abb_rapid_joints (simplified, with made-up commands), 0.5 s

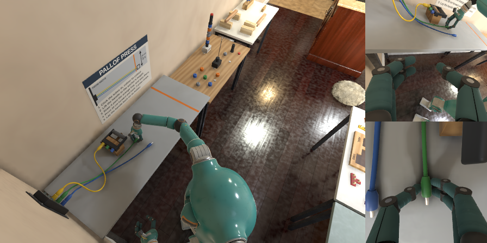R joints 5 66 15 73 73 -84 26, 353 -643 19, 19 10 -98, 68 -73 6, 17, tips 0 -17 146, 12 17 147, -12 17 147. L joints 31 20 -20 125 -118 78 -91, 375 -35 163, 18 -84 -52, -88 -37 31, 40, tips 0 29 145, 12 -28 146, -12 -28 146. Torso joints 480. Base. Camera 281 213 1405, -19 -55 -81, -96 26 4
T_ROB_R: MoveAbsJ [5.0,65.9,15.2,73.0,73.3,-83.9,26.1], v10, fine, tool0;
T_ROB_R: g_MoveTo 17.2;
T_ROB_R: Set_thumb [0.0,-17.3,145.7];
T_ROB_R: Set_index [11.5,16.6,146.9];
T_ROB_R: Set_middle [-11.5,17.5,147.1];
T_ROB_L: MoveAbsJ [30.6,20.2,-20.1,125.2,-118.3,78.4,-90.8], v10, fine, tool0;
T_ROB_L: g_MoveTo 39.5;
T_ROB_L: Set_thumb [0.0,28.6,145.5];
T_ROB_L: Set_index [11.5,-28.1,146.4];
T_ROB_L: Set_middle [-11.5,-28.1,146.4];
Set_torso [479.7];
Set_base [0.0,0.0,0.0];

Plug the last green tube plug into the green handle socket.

T_ROB_R: MoveAbsJ [3.4,69.0,16.8,75.5,76.4,-85.7,28.6], v50, fine, tool0;
T_ROB_R: g_MoveTo 0.0;
T_ROB_R: Set_thumb [0.0,13.7,126.9];
T_ROB_R: Set_index [11.5,-8.4,134.0];
T_ROB_R: Set_middle [-11.5,-9.0,134.0];
T_ROB_L: MoveAbsJ [30.9,20.2,-20.0,125.6,-118.4,78.6,-90.5], v10, fine, tool0;
T_ROB_L: g_MoveTo 39.8;
T_ROB_L: Set_thumb [0.0,28.9,145.5];
T_ROB_L: Set_index [11.5,-28.4,146.4];
T_ROB_L: Set_middle [-11.5,-28.4,146.4];
Set_torso [478.4];
Set_base [0.0,0.1,0.0];
